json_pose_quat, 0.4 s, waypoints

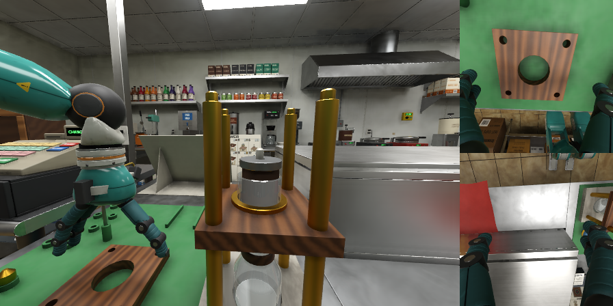R 377 -321 360, 0 0 -100, 0 100 0, 126, tips 0 -75 146, 12 74 147, -12 74 147. L 422 227 78, 0 0 -100, 0 -100 0, 126, tips 0 88 138, 12 -87 139, -12 -87 138. Base. Head 5 7. Camera 200 8 276, 99 8 -13, 8 -100 0
{"right": {"position": [0.377, -0.321, 0.360], "rotation": [0.002, 0.000, -1.000, -0.002], "gripper": 0.126, "thumb": [0.000, -0.075, 0.146], "index": [0.012, 0.074, 0.147], "middle": [-0.012, 0.074, 0.147]}, "left": {"position": [0.422, 0.227, 0.078], "rotation": [0.002, 1.000, -0.001, -0.002], "gripper": 0.126, "thumb": [0.000, 0.088, 0.138], "index": [0.012, -0.087, 0.139], "middle": [-0.012, -0.087, 0.138]}, "base": [0.000, 0.000, 0.000], "head": [0.083, 0.130]}

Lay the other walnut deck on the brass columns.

{"left": {"position": [0.424, 0.232, 0.046], "rotation": [0.000, 1.000, -0.006, 0.001]}}
